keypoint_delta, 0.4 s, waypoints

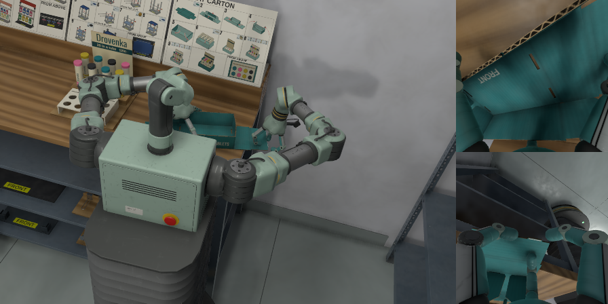R 280 1234 1393, -16 99 -1, -26 -5 -97, 48, tips 0 -33 133, 28 16 132, -27 15 132. L -35 1214 1416, 21 98 0, -98 21 -3, 142, tips 0 109 127, 95 -55 129, -96 -56 128. Base. Camera 1232, 7 68 73, 99 -11 0

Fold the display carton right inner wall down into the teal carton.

R498491488489490523490503532t500502500i501500500m500500500 L495511499518507503513487498t500497502i502499498m500500500 B500500501
